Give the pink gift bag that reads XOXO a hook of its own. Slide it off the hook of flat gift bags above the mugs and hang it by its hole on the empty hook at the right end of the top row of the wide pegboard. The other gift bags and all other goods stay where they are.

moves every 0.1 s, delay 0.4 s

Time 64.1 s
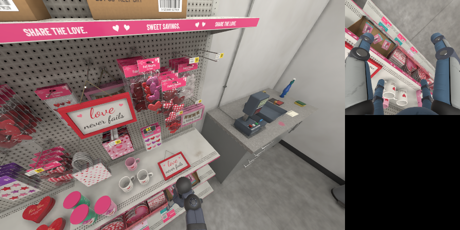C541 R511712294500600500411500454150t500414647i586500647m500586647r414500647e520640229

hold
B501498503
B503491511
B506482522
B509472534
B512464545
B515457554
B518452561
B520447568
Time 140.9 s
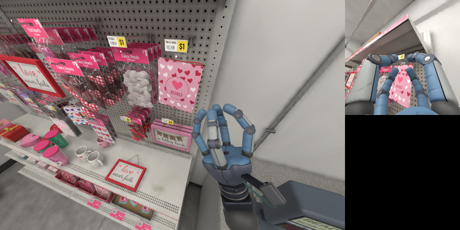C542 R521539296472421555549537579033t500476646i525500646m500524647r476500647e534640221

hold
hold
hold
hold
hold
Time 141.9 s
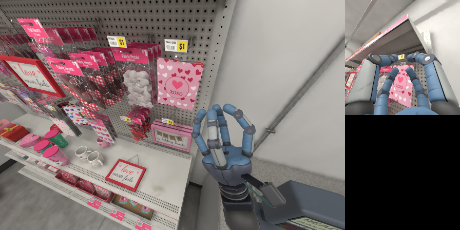C542 R521539296472421555549537579033t500476646i525500646m500524647r476500647e534640221

hold
hold
hold
hold
hold
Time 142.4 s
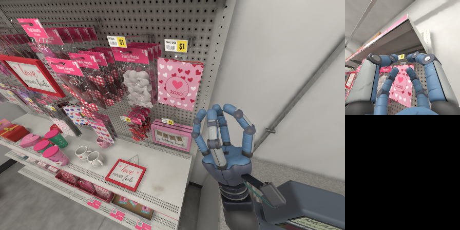C542 R521539296472421555549537579033t500476646i525500646m500524647r476500647e534640221

hold
hold
hold
hold
hold
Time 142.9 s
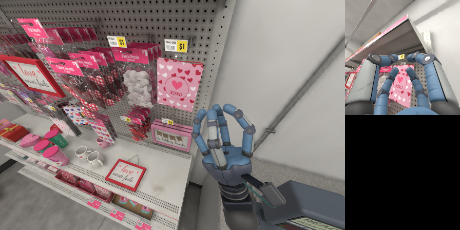C542 R521539296472421555549537579033t500476646i525500646m500524647r476500647e534640221

hold
hold
hold
hold
hold
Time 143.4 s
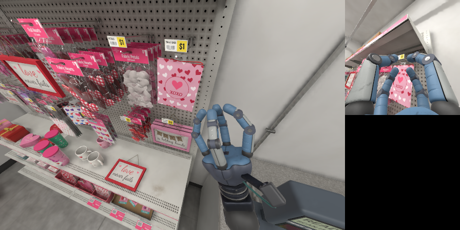C542 R521539296472421555549537579033t500476646i525500646m500524647r476500647e534640221

hold
hold
hold
hold
hold
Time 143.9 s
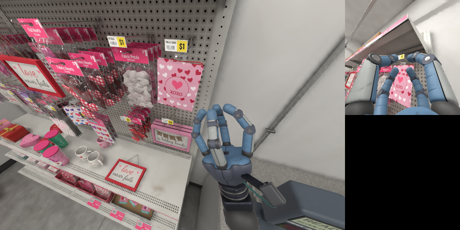C542 R521539296472421555549537579033t500476646i525500646m500524647r476500647e534640221

done
